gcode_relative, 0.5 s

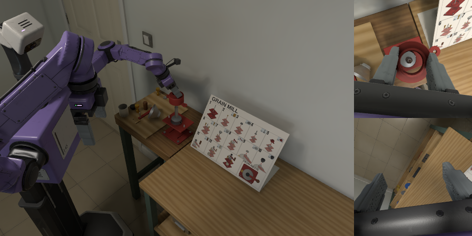R 355 -233 601, 0 0 -100, 0 100 0, 94. L 524 361 296, 47 18 -87, 36 -93 0, 47. Base. Camera 606 -742 1085, -6 75 -66, 100 7 -1

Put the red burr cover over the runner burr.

T2 G91 G1 X0.1 Y-0.3 Z-29.4 A-0.1 B0.6 C-0.6 S38.1
